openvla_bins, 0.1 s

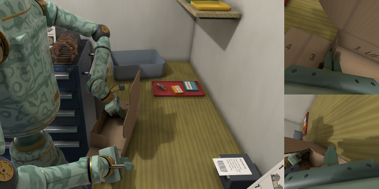R -64 248 867, 42 13 90, 25 93 -25, 0. L -81 107 1123, 58 68 46, 3 54 -84, 2. Base. Camera 1507, 3 -85 -52

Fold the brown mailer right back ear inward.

120 123 135 126 129 130 1 128 128 128 128 128 128 0 128 128 128
